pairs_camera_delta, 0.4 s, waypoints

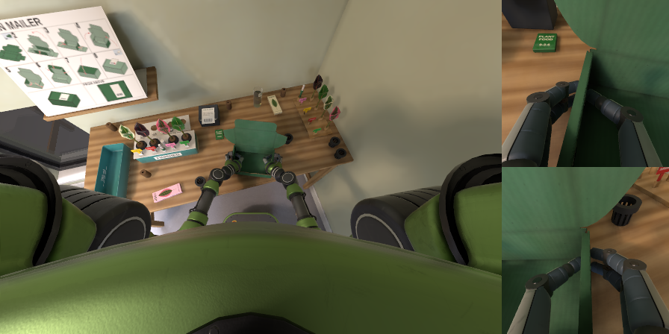R 125 -63 966, 7 -56 82, 100 6 -4, 6, tips 0 -9 142, 12 14 146, -12 13 145. L -93 -73 979, 0 -57 82, 100 1 1, 4, tips 0 8 142, 12 -13 147, -12 -15 147. Base. Head 0 69. Camera 910, 0 -37 -93

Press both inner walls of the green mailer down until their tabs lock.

R: position x=+0 y=+4 z=+5 rotation rx=-3.5 ry=+0.6 rz=+1.8 grip=+1 thumb thumb_x=+0 thumb_y=+0 thumb_z=+0 index index_x=+0 index_y=+1 index_z=+0 middle middle_x=+0 middle_y=+1 middle_z=+0 | L: position x=-1 y=+1 z=-2 rotation rx=-3.6 ry=+0.1 rz=+2.5 grip=+6 thumb thumb_x=+0 thumb_y=+3 thumb_z=+0 index index_x=+0 index_y=-3 index_z=+0 middle middle_x=+0 middle_y=-3 middle_z=+0
